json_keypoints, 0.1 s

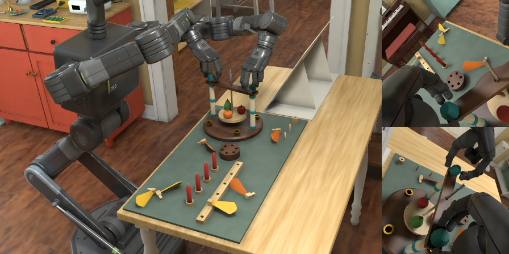R 367 190 199, 0 0 -100, 95 -32 0, 33, tips 15 23 124, 24 71 125, 7 71 125, -10 40 66, -22 39 60. L 539 157 198, 0 0 -100, 26 97 0, 33, tips 15 -23 124, 24 -71 125, 6 -71 125, -10 -40 66, -21 -39 59. Base. Camera 1084 -1247 955, -42 74 -52, 89 45 -8
{"right": {"points": [367.4, 189.7, 318.6, 341.7, 198.1, 198.7, 391.9, 180.9, 198.5], "thumb": [15.0, 22.7, 124.3], "index": [23.8, 70.9, 125.4], "middle": [6.5, 70.7, 124.9], "ring": [-9.6, 40.2, 65.8], "little": [-21.5, 38.8, 60.1]}, "left": {"points": [539.3, 156.8, 317.7, 546.2, 182.3, 197.7, 532.5, 131.5, 197.7], "thumb": [15.3, -23.3, 124.5], "index": [23.6, -70.6, 125.3], "middle": [5.9, -71.3, 125.2], "ring": [-9.8, -40.0, 66.0], "little": [-20.7, -38.9, 59.3]}, "base": [0.0, 0.0, 0.000]}

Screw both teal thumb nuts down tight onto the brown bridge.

{"right": {"points": [366.8, 189.6, 334.5, 341.2, 198.0, 214.6, 391.4, 180.8, 214.4], "thumb": [15.1, 23.5, 124.5], "index": [23.8, 71.4, 125.4], "middle": [6.5, 70.6, 124.9], "little": [-21.0, 38.8, 59.5]}, "left": {"points": [538.7, 156.6, 334.4, 545.8, 182.2, 214.4, 532.0, 131.1, 214.4], "thumb": [15.4, -23.0, 124.5], "index": [23.6, -71.0, 125.4], "middle": [6.0, -71.5, 125.3], "ring": [-9.9, -40.4, 66.1], "little": [-21.1, -38.9, 59.5]}}
